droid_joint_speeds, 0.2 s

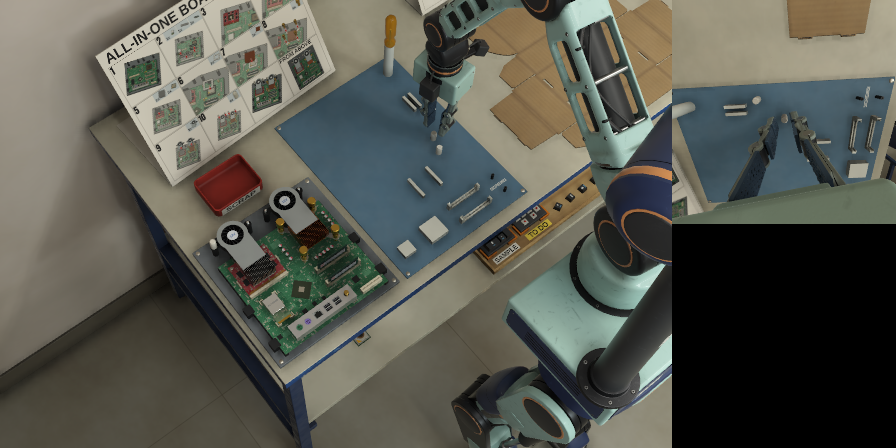R joints 9 46 2 106 -5 28 -105, 504 -61 55, 0 -1 -100, -98 -21 0, 24. Torso joints 430. Base. Camera -184 678 1521, 38 -27 -88, -61 -80 -2

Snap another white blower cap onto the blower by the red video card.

[-0.05, 0.14, -0.05, -0.03, 0.06, -0.11, -0.03, 0.83, -0.005, 0.000, 0.000, 0.00]
